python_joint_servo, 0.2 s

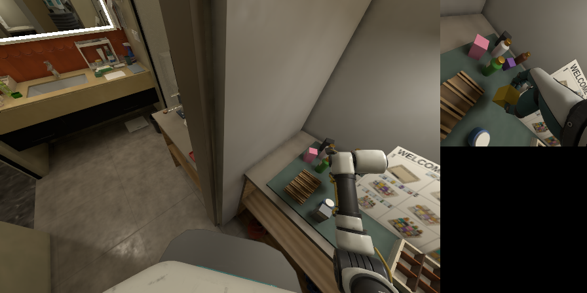R joints 19 25 93 0 -83 26, 501 -452 145, -9 -12 -99, 85 -52 -1, 39, tips 15 19 124, 24 74 125, 6 74 125, -10 43 56, -22 42 51. Torso joints 436. Base. Camera 70 11 717, 65 13 -75, 20 -98 0
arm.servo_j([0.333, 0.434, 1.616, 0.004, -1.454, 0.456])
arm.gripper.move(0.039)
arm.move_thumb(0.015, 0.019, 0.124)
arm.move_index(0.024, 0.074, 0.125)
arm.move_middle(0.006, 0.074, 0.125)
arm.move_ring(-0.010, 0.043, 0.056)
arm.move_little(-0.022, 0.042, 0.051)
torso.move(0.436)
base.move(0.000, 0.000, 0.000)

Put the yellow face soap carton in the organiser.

arm.servo_j([0.334, 0.434, 1.616, 0.004, -1.455, 0.455])
arm.gripper.move(0.024)
arm.move_thumb(0.016, 0.028, 0.123)
arm.move_index(0.024, 0.070, 0.125)
arm.move_middle(0.006, 0.070, 0.124)
arm.move_ring(-0.011, 0.043, 0.056)
base.move(0.000, 0.000, -0.015)
